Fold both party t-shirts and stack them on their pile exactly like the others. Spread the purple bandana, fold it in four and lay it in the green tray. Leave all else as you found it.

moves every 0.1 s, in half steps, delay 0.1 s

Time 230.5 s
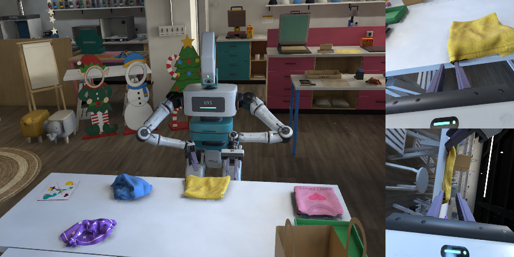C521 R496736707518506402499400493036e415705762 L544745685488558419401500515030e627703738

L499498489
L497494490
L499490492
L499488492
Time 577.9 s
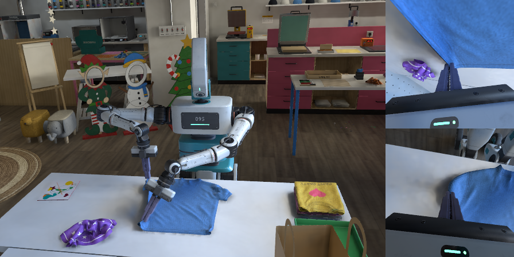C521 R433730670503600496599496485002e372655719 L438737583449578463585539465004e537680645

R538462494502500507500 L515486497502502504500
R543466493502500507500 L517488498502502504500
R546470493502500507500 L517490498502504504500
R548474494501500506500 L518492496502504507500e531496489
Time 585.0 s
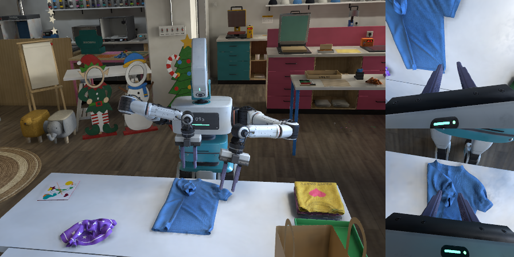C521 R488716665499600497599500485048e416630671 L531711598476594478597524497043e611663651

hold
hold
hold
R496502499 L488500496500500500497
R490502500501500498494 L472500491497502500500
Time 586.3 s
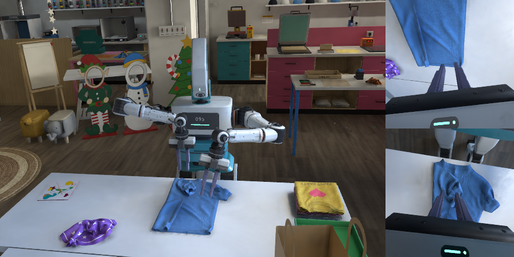C521 R480718664501600498599499485030e407633674 L506713590473592473596525489028e591663641

R480518497 L426518480492506501500
R480520497501500498495 L426520480493506502496
R481522498 L425522482492508504500
R482524496501500498495e487508507 L427524483490508503496
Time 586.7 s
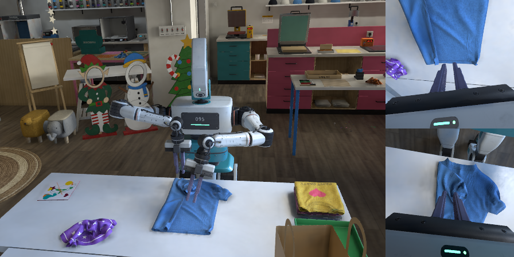C521 R476722663502600499599498485020e402637676 L489718586471591470595525483020e576665638

R482524496e487508507 L428526485492506501500
R482524496 L427526483493506502495
R484526498501500498500 L427526483493504502500
R484524495500500497500 L430528486495502503496
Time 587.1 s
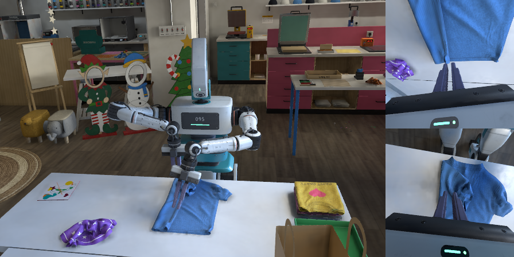C521 R472728663503600500599497485015e399640677 L472723583468589467594525477011e562668637

R485528496500500497500 L430534489496502502500
R488532496498500496497 L437540489496502502495
R492540497500500497497 L455546493
R497546498500500497500 L475552496e470520512
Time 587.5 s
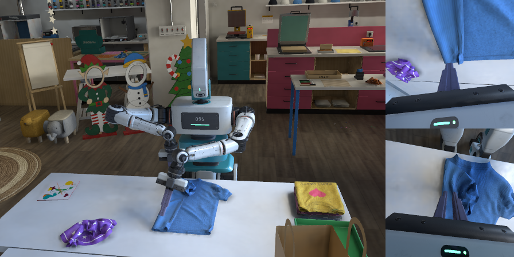C521 R469734662506600499599494485015e395645679 L457731580466587465593526474000e545672640

R500544500 L491544498497498500500
R500534500 L498530499498498499500
R500518500 L500514500
hold
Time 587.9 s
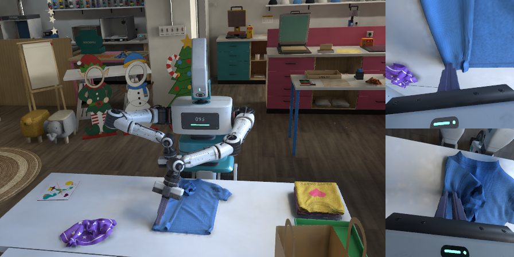C521 R468743661507600499599493485012e395650677 L454740580467587464593525475000e540676642

hold
hold
hold
R506502499500500500526 L510500497500498497500
R513500500500500500539 L518500496499496492500
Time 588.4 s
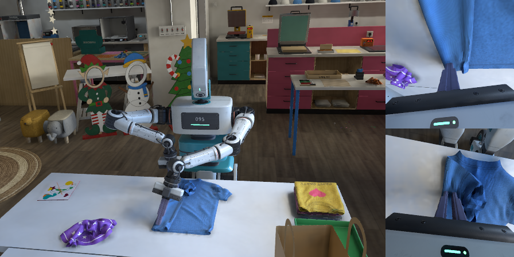C521 R468744661507600499599493485012e395650677 L454741580467587464594525475000e540676643

R516500500 L522500497499496492500
R514500501500500500540 L522500497499496492500
R514500501500500500534e513494490 L522500494499496492500
R513502500500500500525e513494490 L520500498499496492500
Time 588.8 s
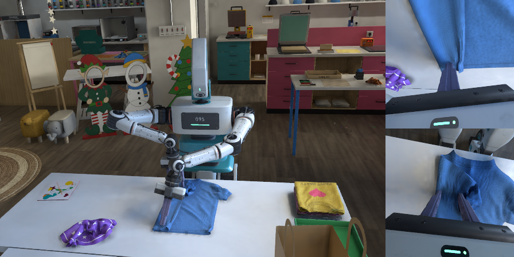C521 R472744661507600499599493485060e397650675 L459741579474589462596518478000e541675642

R513502500e513500490 L520502498501498493500
R514502501501500498511e512500491 L520502498501498493500
R516502500 L522502497
R513502500501500498511 L520500498501498496500
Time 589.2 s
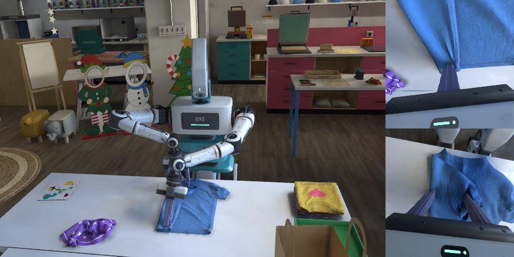C521 R474743661506600499599494485086e401649672 L463741578480590461597513479000e542674642

R514502501 L520500498502498494500
R514502501500500497510 L520502498501498496500
R514500501 L521502496500498497500
R513502500500500500510 L520500498501498496500
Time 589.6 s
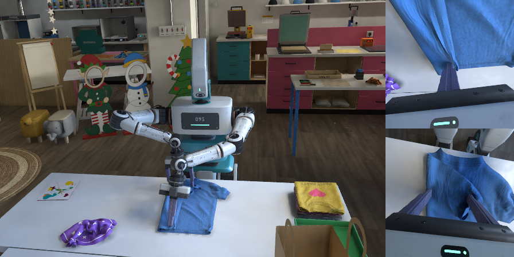C521 R477743661506600499599494485107e403649671 L468741578483591461598510481000e544674641

R514502498 L517500498
R513500500500500497510 L520500498500498497500
R513500500 L521500496
R512502501 L518500496500500497500
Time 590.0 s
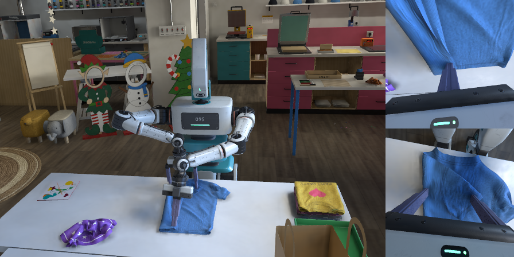C521 R480743661506600499599494485127e406649669 L472741577486591461598508482000e547674640

R513500500501500498497 L518500496500500497500
R513500500 L520500498
R508502499500500497496
L503500500
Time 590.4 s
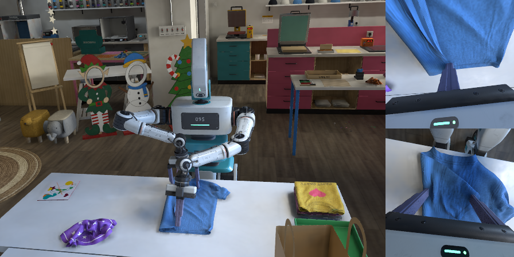C521 R482743661506600499599494485123e408649667 L476741576487591461598507482000e550674639

R502500501500500497503
hold
R500502500500500500500
R500502500
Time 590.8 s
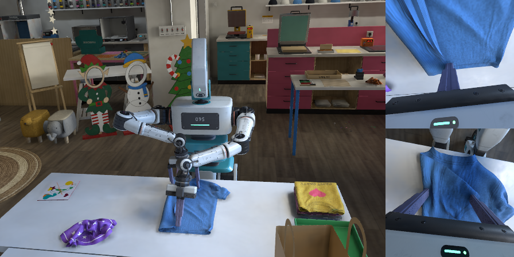C521 R482743661507600499599493485123e408649667 L476741576487591461598507482000e550673639

hold
hold
hold
R500490500 L498492499
R500478500500500497495 L496482499500500500510
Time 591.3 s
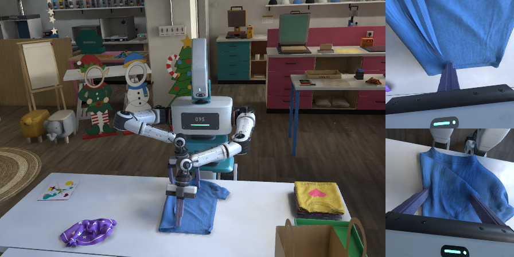C521 R482743661506600499599494485126e408649667 L476741576487591461598507482000e550673639

R500466500 L494470501500500500506
R498456499498502499479 L493464502500500500513e496474499
R494448498497502498500 L492460504500500503500
R485446496495502496466 L495456503500502503517
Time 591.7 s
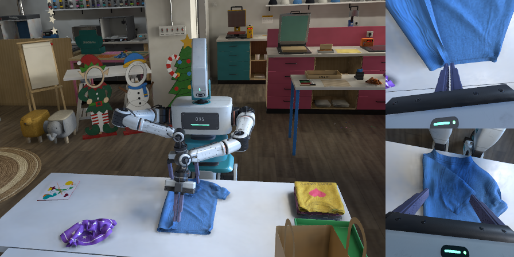C521 R482734660508600498598492485112e406645669 L475734576487591461598507482003e550670639

R474450495495502496500 L496460505502502504500
R467452494497502498486 L498462506501502506509
R461456495497502498500e457484545 L499468507
R458462492497502498490e456488550 L499472507500502503506
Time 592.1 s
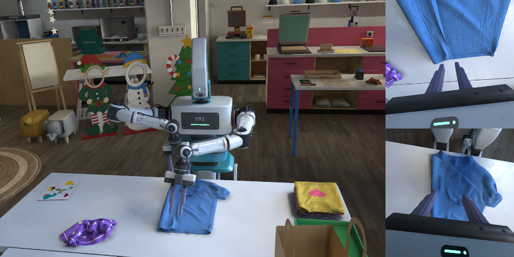C521 R476723659510599494598489483075e398641677 L474725578483591462598510481032e552666638

R457470494497502498500 L499476507
R460476496497500498495 L501482506500500503503
R468482495498500499500 L499486504500500503500
R477488497500502500500 L500492503
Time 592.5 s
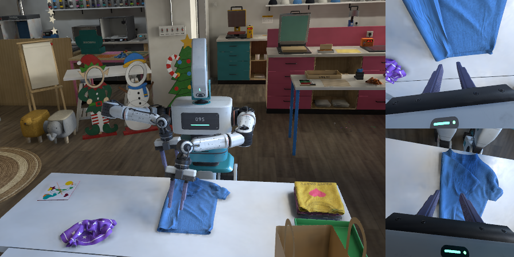C521 R467717658513599492598486483060e389641688 L474721579481590462597512481041e554664638

hold
L502500501
R500500500
R498500499
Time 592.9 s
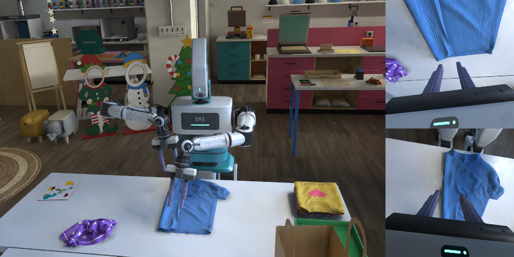C521 R465716658513599492597486482060e386641691 L474720580481591462597512480041e555663638

L500502500
L497510498
L495522496500500497506
L494536495498498493500
L491548495498496493511
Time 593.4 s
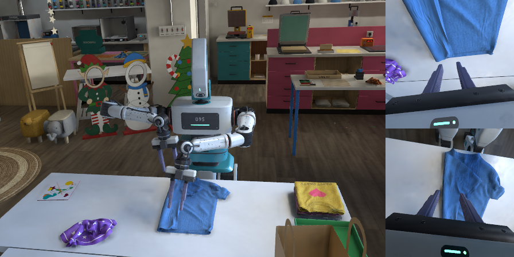C521 R465715658512599492597486482060e386641691 L474722579482591462597511480041e554664638

L492556497496496492500
L495560496496496492500
L498558499e479520504
L500552500500498497500
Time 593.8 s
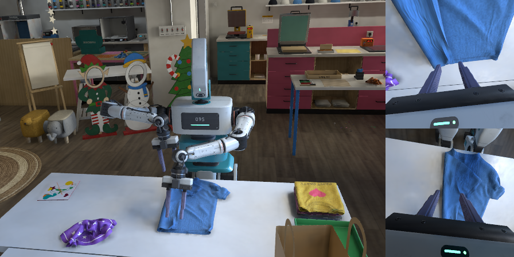C521 R465716658512599492597486482060e386641691 L472734578488591460598505483052e547670640

L500540500
L500528500
L503514500
hold
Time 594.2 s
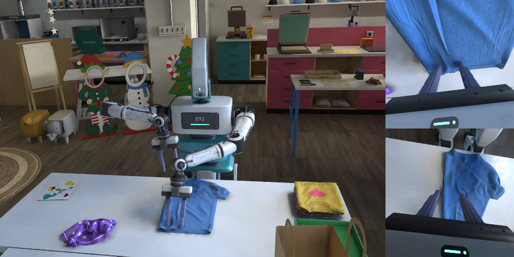C521 R464716658512599492597486482060e386641691 L472743578490591459599504484052e545673641

L500506500500500500500
hold
L500506500500500500516
L497506500
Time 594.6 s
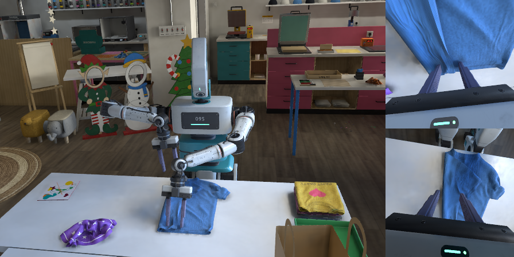C521 R465715658512599492597486482060e386641691 L472743578490590459599504484052e545673641

L494506501502500501524
L492506501
L490506503500500500529
L493506502
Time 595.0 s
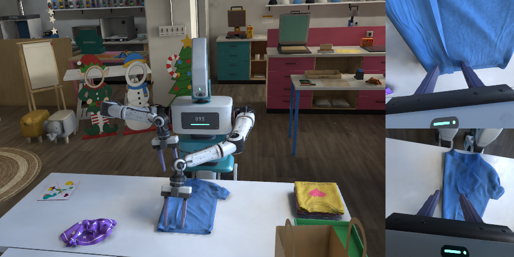C521 R465716658512599492597486482060e386641691 L471743578489590459599504484075e544673641

L492506501502500501509
L489506501
L490506503502500501507
L489506504
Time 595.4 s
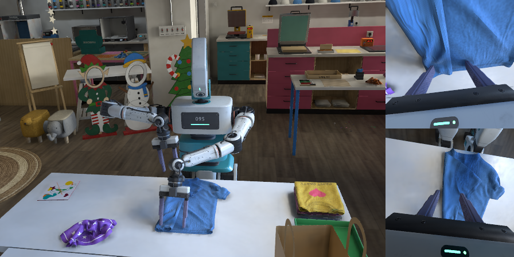C521 R465715658512599492597486482060e386641691 L469743578490590458599503484092e542673642

L490506503502500501508
L489506501
L490506503502500501508
L489504504
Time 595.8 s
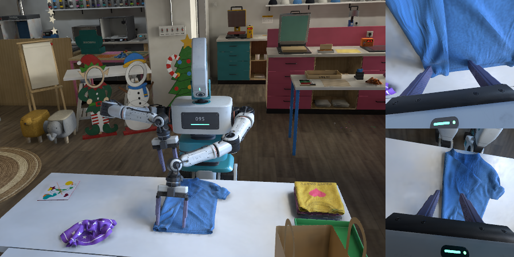C521 R465715658512599492597486482060e386641691 L468743579491590458599503484107e539674643

L490504503
L489504501
L489504501
hold
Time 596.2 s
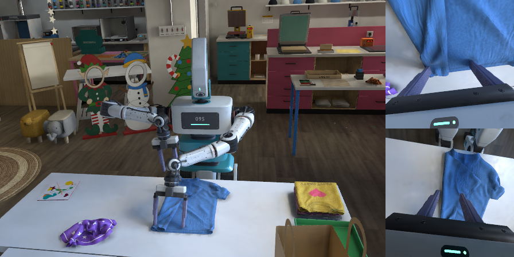C521 R465715658512599492597486482060e386641691 L466743579491591459599503484115e537674644

hold
hold
R500498497 L499488502
R499494494500500500497 L499470502500500503492
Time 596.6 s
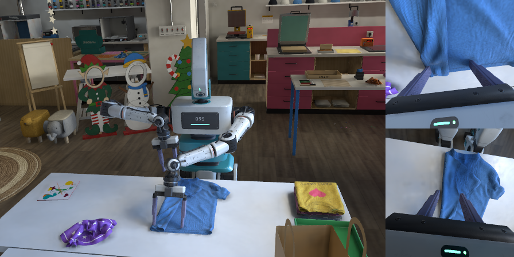C521 R465715658512599492597486482060e386641691 L465743579491591459599503484115e536674644

R499492489497500500500 L504450501503500502500
R495492483 L515438504505500504484
R493494479494500501500 L538436507506500505500
R493496479494500501500 L559442508509500505492e578468475
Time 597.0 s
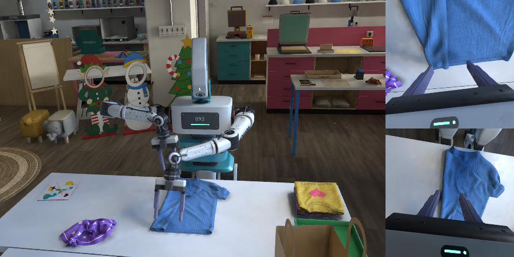C521 R464714656512599490597486482057e386641691 L466733580489591460599505484099e540669642

R493498479494500501500 L573452511509500505500e584470480
R493498479494500501497 L577460515508500503492
R493498479494500501500 L582468519508500503500
R492500478494500501500 L584472520508500503491
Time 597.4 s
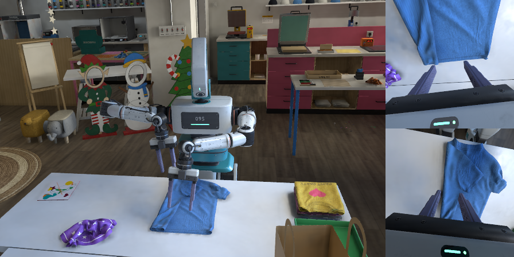C521 R462713651512598486598486483054e386641691 L481722582486593465598509484083e559663637

R491500475496500502500 L584478523508500503500
R492500471494500501500 L583482527508500503493
R493500464492500501500 L583492537510500503500
R495500455489500504496 L579498544512500501497e581500520
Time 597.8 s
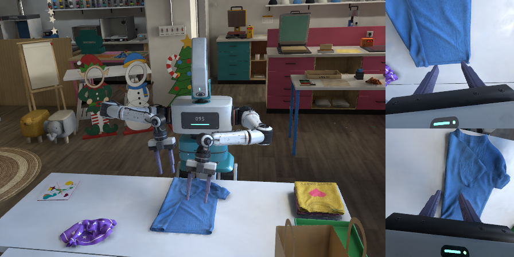C521 R461713646511598482598486484054e386642691 L500716587483594469598513485067e579662638

R503500444488500506500e522490479 L576502552513500500500e576498524
R513502434488502506495e530486468 L575502556511498499496e573500527
R524502427488502503500e536492460 L570502560510498500500e571502530
R529506424488500503500e543496455 L568506563511500499497
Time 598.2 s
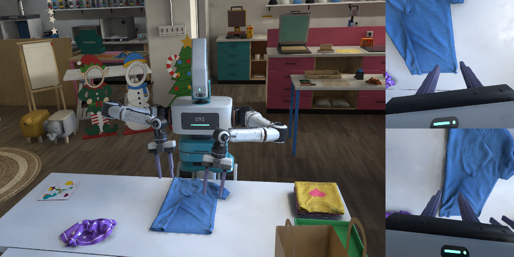C521 R461713633508596474598488484049e390640686 L517716598482595476598515486060e597662643

R534506420488500503500 L566506565511500499500
R538506418488500503500 L563504565510498500497
R543506419488502503500 L558504563510498500500
R547508420489502504497 L553506562511500499496
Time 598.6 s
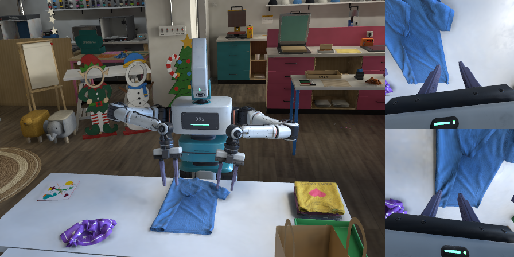C521 R468715616505594466598489485049e400640676 L531717612482597482598516488054e612663652

R549508421488500506500e567502456 L548506558511500499500
R552508424486500505500e568504462 L542506556510498500496
R557510428486500502496e568510465 L535506553510498500500
R559512432486502505500 L529506548510500500500
